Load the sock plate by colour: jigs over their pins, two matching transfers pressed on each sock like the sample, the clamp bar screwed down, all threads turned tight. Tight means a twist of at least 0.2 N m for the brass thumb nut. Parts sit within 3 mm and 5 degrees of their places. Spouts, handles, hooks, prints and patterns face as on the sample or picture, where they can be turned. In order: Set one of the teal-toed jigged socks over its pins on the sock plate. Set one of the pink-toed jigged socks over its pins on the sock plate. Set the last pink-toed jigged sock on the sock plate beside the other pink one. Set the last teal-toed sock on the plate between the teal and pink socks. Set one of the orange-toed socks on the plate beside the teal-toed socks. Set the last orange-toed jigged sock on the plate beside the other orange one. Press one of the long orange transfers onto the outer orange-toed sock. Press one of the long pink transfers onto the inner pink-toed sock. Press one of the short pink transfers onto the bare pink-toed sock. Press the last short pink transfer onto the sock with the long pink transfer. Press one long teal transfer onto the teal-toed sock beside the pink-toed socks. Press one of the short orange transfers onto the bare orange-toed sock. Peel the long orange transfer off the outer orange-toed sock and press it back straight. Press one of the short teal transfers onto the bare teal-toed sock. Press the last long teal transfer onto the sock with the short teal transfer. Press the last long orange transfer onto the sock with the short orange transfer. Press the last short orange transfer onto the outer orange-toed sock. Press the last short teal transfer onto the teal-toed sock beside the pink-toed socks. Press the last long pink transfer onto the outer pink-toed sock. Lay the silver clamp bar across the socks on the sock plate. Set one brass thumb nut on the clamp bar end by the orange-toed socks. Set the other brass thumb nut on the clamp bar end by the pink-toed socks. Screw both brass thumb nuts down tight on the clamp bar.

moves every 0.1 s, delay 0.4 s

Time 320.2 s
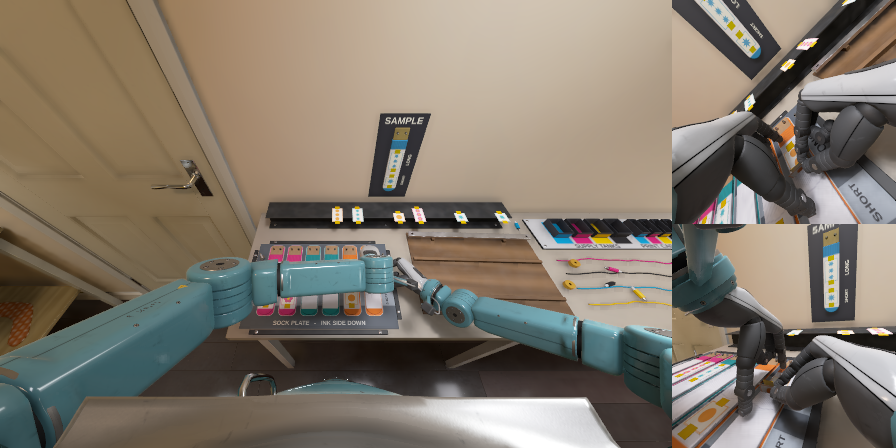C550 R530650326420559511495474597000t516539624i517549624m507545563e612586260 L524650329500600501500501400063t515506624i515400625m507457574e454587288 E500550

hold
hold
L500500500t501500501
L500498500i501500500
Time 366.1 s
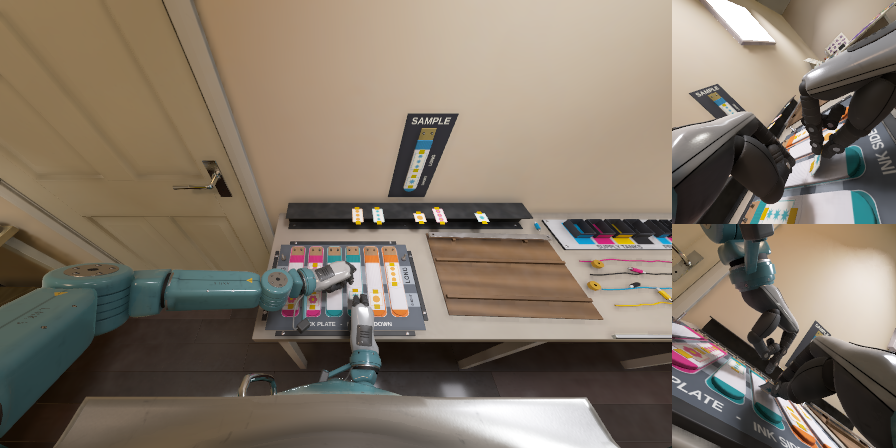C550 R513647306500564577512424564000t515542625i516552626m507544566e577612234 L511645317545585526426552458000t521456580i518452625m506456575e407590275 E500550

L500509499
L499509500
Rt502506498 L498509499
Rt500502500i500499500 L497508499
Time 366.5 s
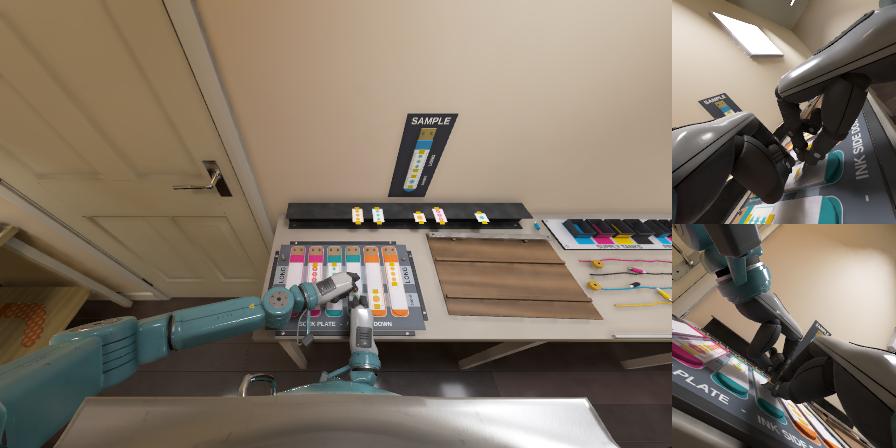C550 R513649306500564577512424564000t515542625i516552626m507544566e576612234 L513649315550581530430558460000t521456580i518452625m506456575e410599264 E500550

R500499500t500499500i500501500 L497509499
R500498500t500499500
R501498500t500499499i499503500 Li500504499
R500497500t500499500i499505501 Li500505498
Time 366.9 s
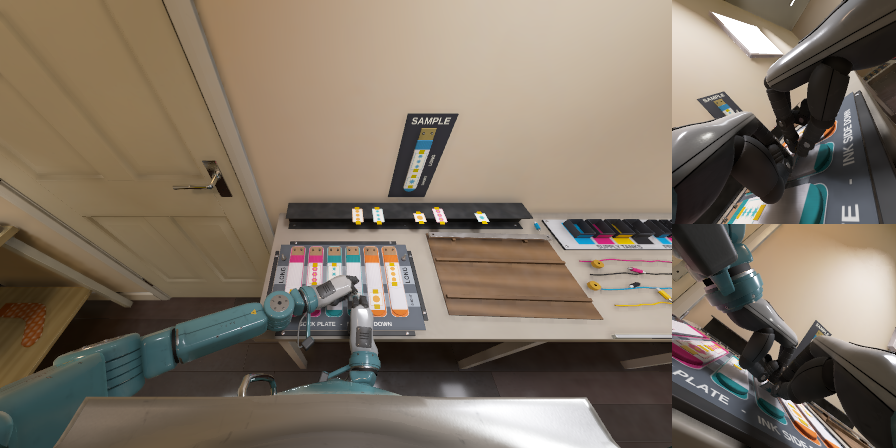C550 R513649306500564577512424564000t515542625i516552626m507544566e576612234 L512652315551581530430559460000t521456580i518451625m506456575e411602260 E500550

R500497499t500496499i498512501m500500501 Li500506498
R500498498t500493499i498512500m500500504 Li500505498
R500498497t500494498i499507499m500500506 Li501508497
R499498495t500496498 Li500505498
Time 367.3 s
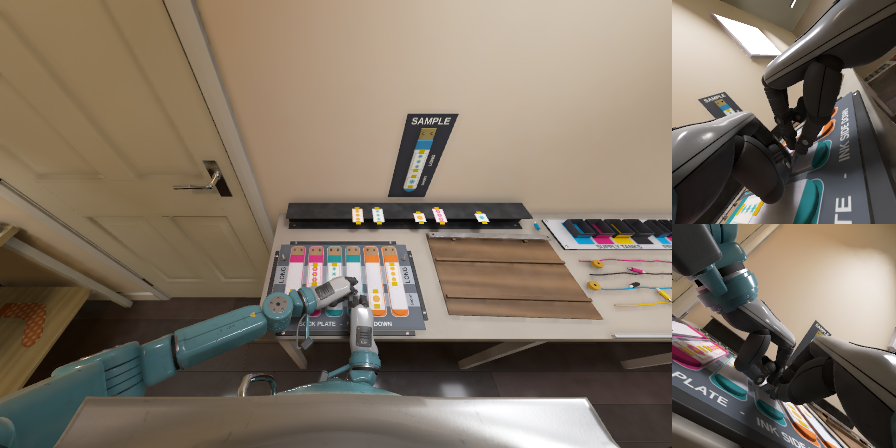C550 R513648306500564577512424564000t515538626i517551625m507544566e577612234 L512652315551580530430559460000t521456580i517448626m506456575e412603258 E500550

R499498494t500499498m499499503 Li501508497
R499498494m499500502
R499498494t500501499 Li501508497
R500499495t500502499m500500501e501500501 Li501509497
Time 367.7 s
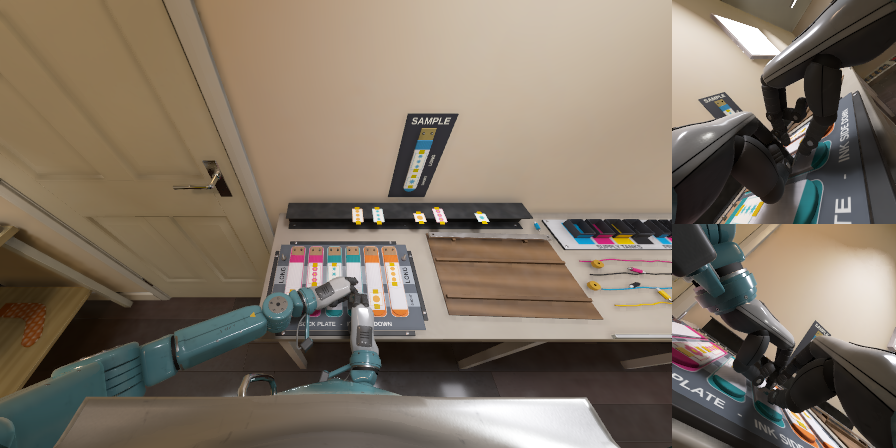C550 R514648306500564577512424564006t515531625i515561626m507544570e577612234 L512652314552580530430560460000t521456580i517448626m506456575e412603258 E500550

R500500495t500503500i500499500 L499508500499500501500
R500500495t500502501
R500500493
R500499491t500501501 Li501509497
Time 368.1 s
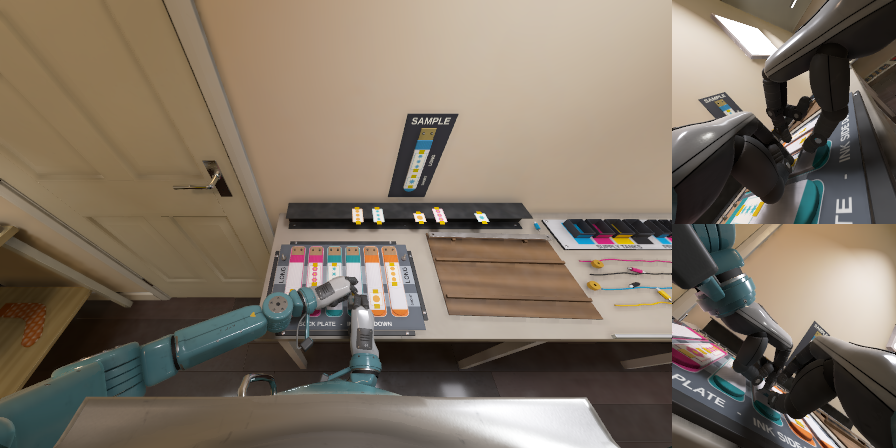C550 R513647305500564577512424564008t515529623i515561625m506544573e577612233 L512652315552580530430560460000t521456580i517449625m506456575e412603258 E500550

R500500491 Li502510496
R500500494
hold
R500500500 Li501509497
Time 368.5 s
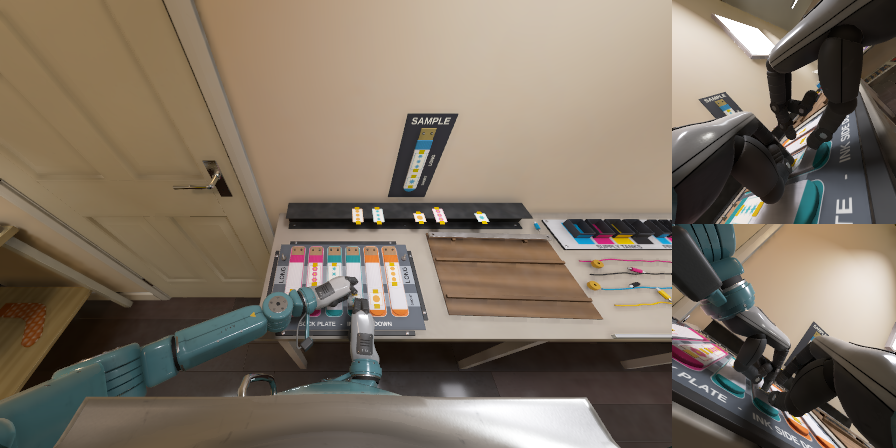C550 R513647302500564577512424564005t515532624i515561625m506543574e578612232 L512652315552580530431560460000t521456580i517450625m506456575e412603258 E500550

hold
L497508499i501508497
hold
hold
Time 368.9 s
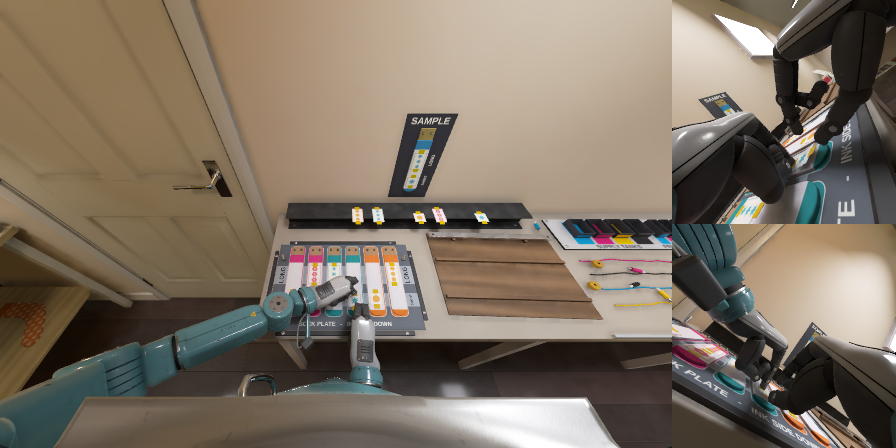C550 R513647299500564577512424564004t515533624i515561625m506543574e578611231 L512652315552580530431560460000t521456580i518453624m506456575e412603258 E500550

hold
hold
R501500501
Li502510496
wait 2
R500502502 L499507499
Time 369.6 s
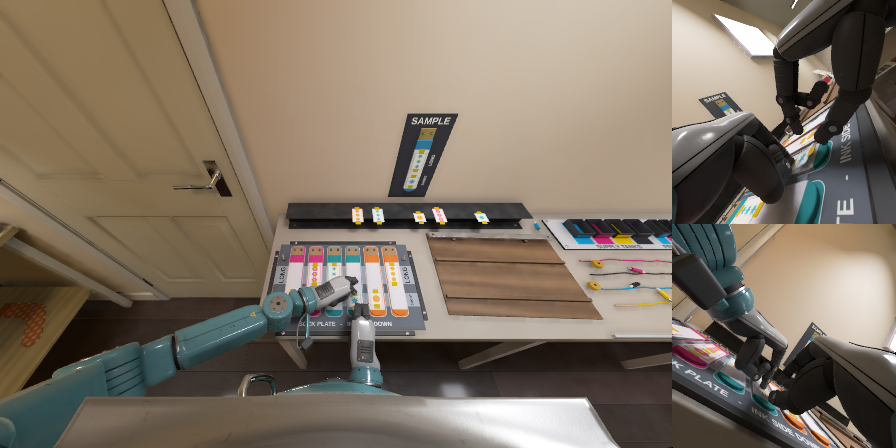C550 R513647299500564577512424564004t515533624i515561625m506543574e578611231 L512652315552580530431560460000t521456580i517451625m506456575e412603258 E500550

R500503502 L499506499i501511496
R499503503 L499505500i501511495
R499503503 L500504500i502512495
R500503504
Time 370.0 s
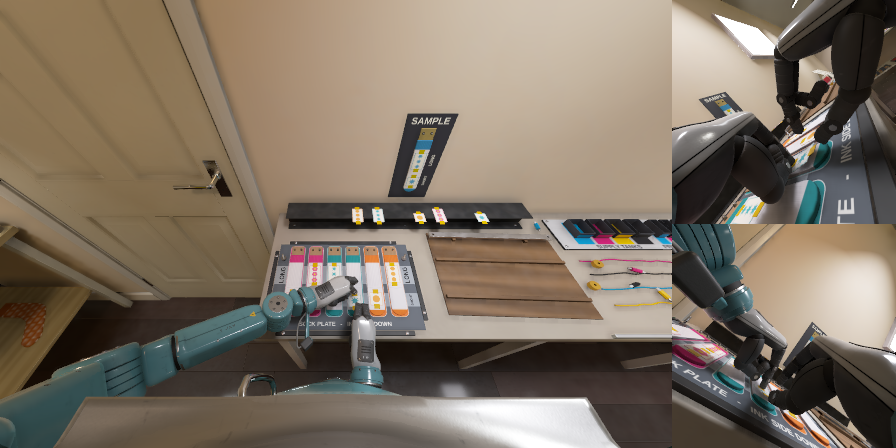C550 R514647299500564577512424564004t515533624i515561625m506543574e578611231 L512652315552580530431560460000t521456580i517451625m506456575e412603258 E500550

R500503504 L499504499i502512495
R500502504
R500501503 L499504500i502510496
R500500503 L499504500i501509496
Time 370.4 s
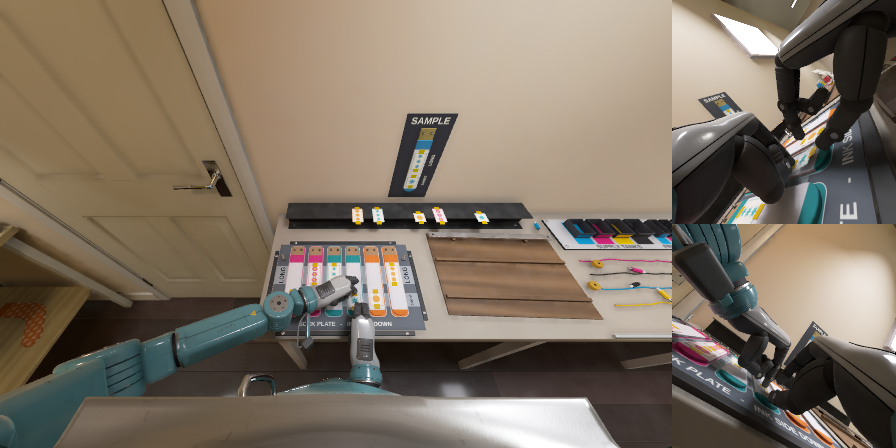C550 R513648300500564577512424564004t515533624i515561625m506543574e577612231 L512652315551580530430560460000t521456580i517453624m506456575e412603259 E500550

R500500503 L499504500i500508497
R500500503 L499504501i500508496
R499500503 L498504502
Li501506497
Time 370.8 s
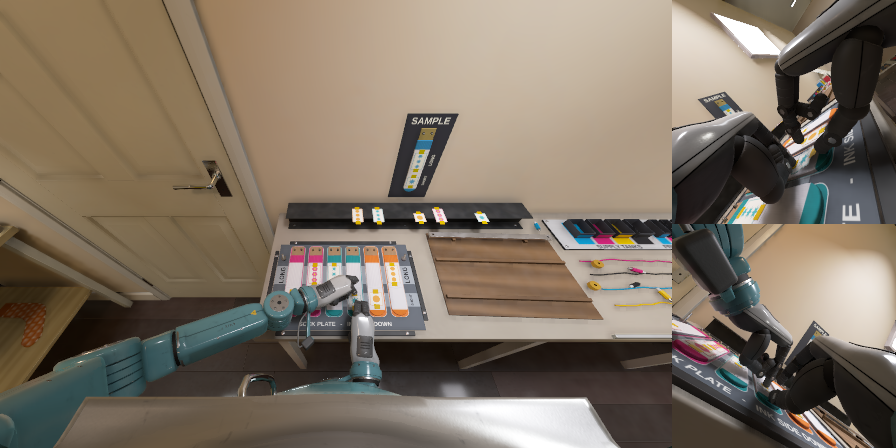C550 R513649302500564577512424564004t515533624i515561625m506543574e577612232 L512652315551580530430559460000t521456580i519454624m506456575e412602260 E500550

R500501503 L498505502i501508497
Li501507497
hold
Li500504498
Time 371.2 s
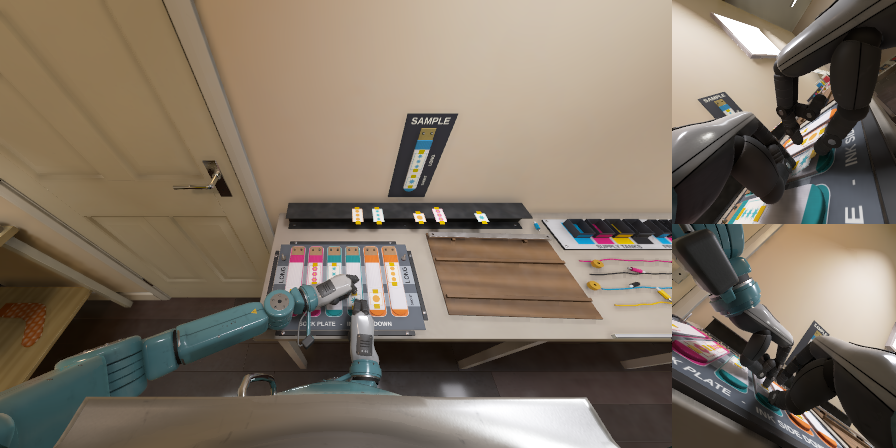C550 R513648302500564577512424564005t515532624i515561625m506543574e577612232 L512652316552580530430559460000t521456580i518456623m506456575e412602260 E500550

Rt500501500
L498505501
hold
L499503501
L500502501i500504499
R500501503 L500501502
Rt500501500 L500500502i500502499
hold
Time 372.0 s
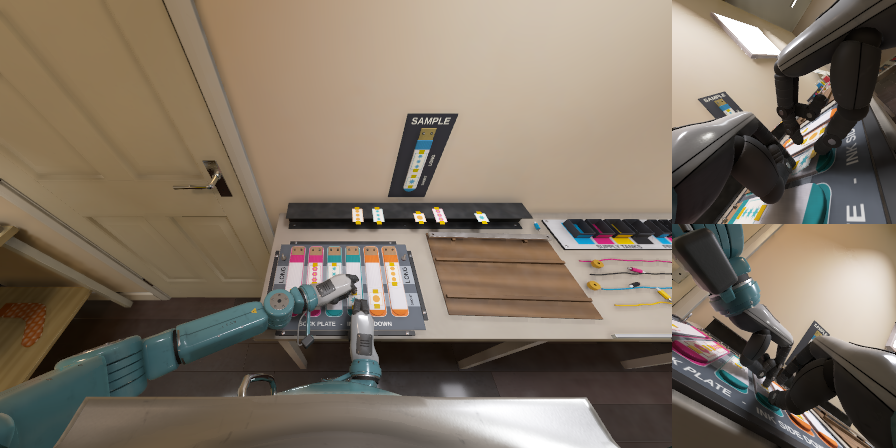C550 R513648302500564576512424564004t515533624i515561625m506543574e577612232 L512652316551581529430559460000t521456580i518455623m506456575e412602261 E500550

R501501504 L500500503i499498500
Li499497501
L501500502
R501501504 Li498497501
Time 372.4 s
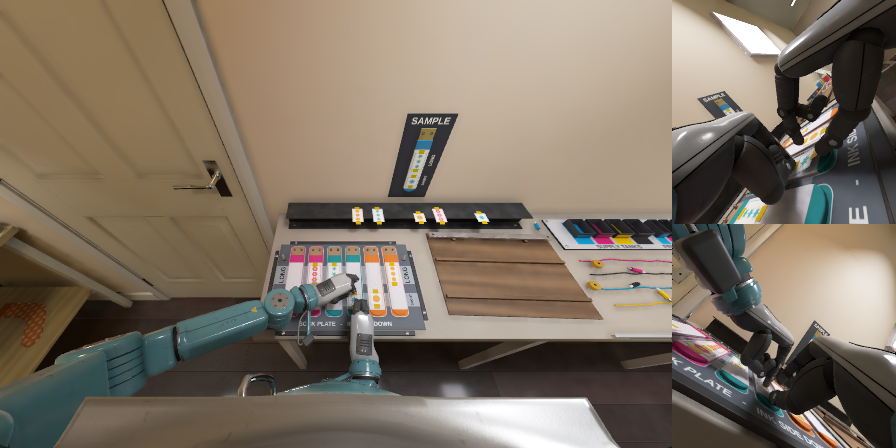C550 R513648303500564576512424564004t515533624i515561625m506543574e577612232 L513651316551581529430559460000t521456580i518456623m506456575e412601262 E500550

Li499499500
Li499498500
Li500499500
R499500501 Li500498501
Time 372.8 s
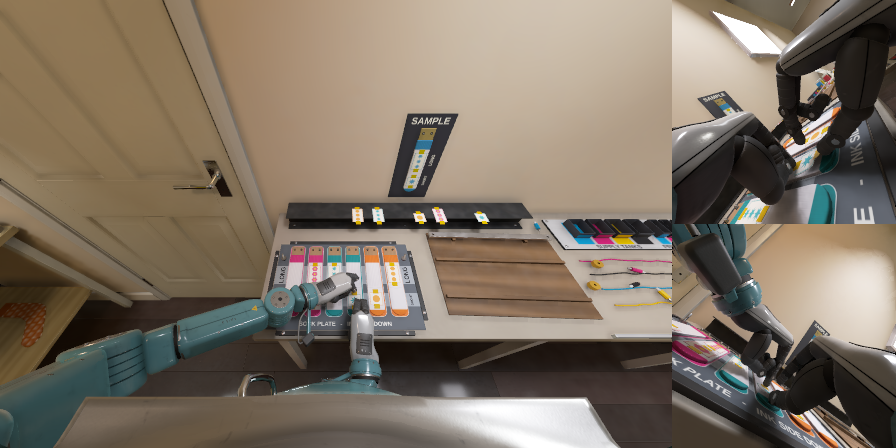C550 R513648303500565576512424564004t515532624i515561625m506543574e577612232 L513651317551581529430559460000t521456580i518454624m506456575e412601263 E500550

hold
Rt500499500
hold
hold
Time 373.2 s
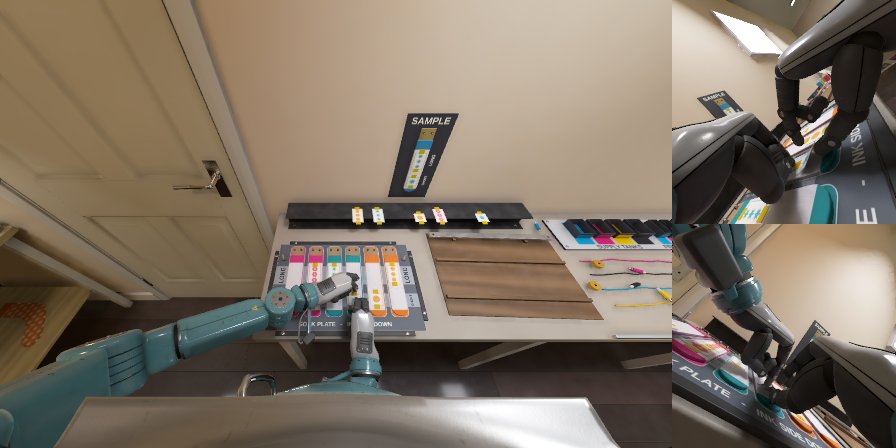C550 R514649303500564576512424564003t515534624i515561625m506543574e577612232 L513651317551581529430559460000t521456580i517453624m506456575e412601262 E500550

hold
L499498500
R500500501t500503500i500497500 L498496502
R499500502t500505500i500495500 L498496506
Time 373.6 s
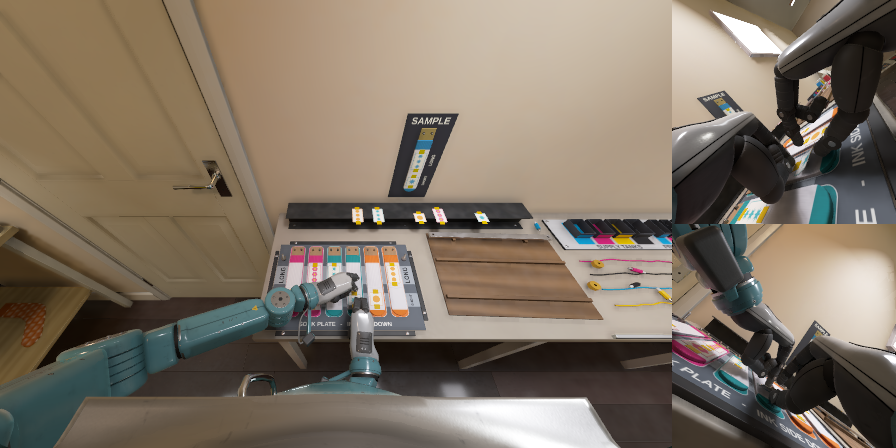C550 R513649303500564577512424564004t515533624i515561625m506543574e577612233 L513651317551581529430559460000t521456580i517452625m506456575e412601262 E500550

R499500502 L499497509
Rt500505500i501494500 L500499510
R500500501t500504500i501495500 L500501510
Rt500504500i501495500 L500503507
